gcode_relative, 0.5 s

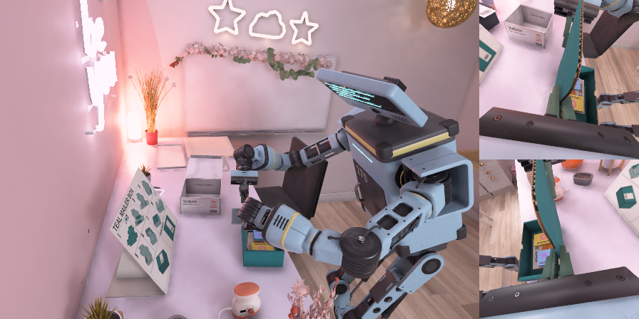R 562 -74 169, 2 76 -65, 100 -2 0, 5. L 569 83 182, -2 -76 -65, -100 3 1, 3. Base. Camera 691 1041 839, -8 -91 -40, -100 7 5

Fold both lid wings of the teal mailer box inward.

T1 G91 G1 X0.0 Y0.0 Z0.0 A0.0 B0.0 C0.0 S0.0
T2 G91 G1 X-0.1 Y0.0 Z0.0 A0.0 B-0.1 C0.3 S17.6
